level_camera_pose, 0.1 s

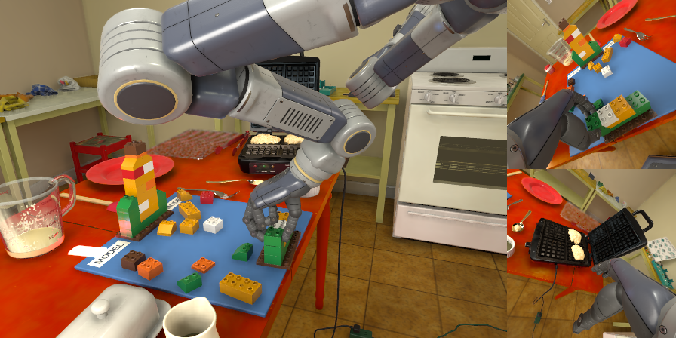R 356 175 1101, 0 100 0, -78 0 62, 96, tips 15 -12 123, 21 106 124, 4 106 125, -13 107 122, -28 104 102. L 29 343 571, 0 100 0, 96 0 -28, 25, tips 15 -27 124, 23 -67 125, 7 -67 125, -10 -43 56, -22 -42 51. Base. Camera 414, -1 35 94, 100 2 0
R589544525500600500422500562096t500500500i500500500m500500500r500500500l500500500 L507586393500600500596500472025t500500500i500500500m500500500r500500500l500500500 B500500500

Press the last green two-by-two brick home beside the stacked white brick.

L507588392500600500596500472010t505458480i497522492m499521490l501500500
